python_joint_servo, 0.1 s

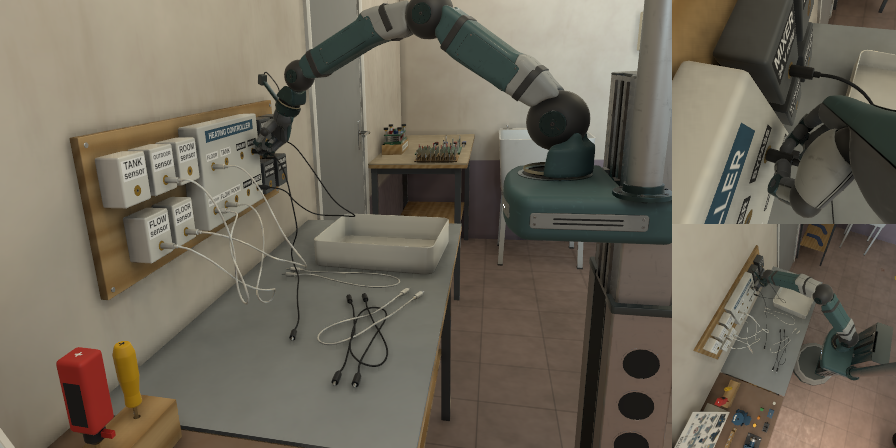R joints 15 44 70 36 99, 777 -156 354, 61 45 -65, -2 -81 -59, 1, tips 16 36 106, 18 58 109, 6 45 63. Torso joints 757. Base. Camera 173 1136 566, 28 -92 -28, -96 -28 -5
arm.servo_j([0.256, 0.770, 1.221, 0.635, 1.733])
arm.gripper.move(0.001)
arm.move_thumb(0.016, 0.036, 0.106)
arm.move_index(0.018, 0.058, 0.109)
arm.move_middle(0.006, 0.045, 0.063)
torso.move(0.757)
base.move(0.000, 0.000, 0.000)

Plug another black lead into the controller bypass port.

arm.servo_j([0.250, 0.809, 1.155, 0.655, 1.729])
arm.gripper.move(0.000)
arm.move_thumb(0.021, 0.060, 0.088)
arm.move_index(0.025, 0.032, 0.087)
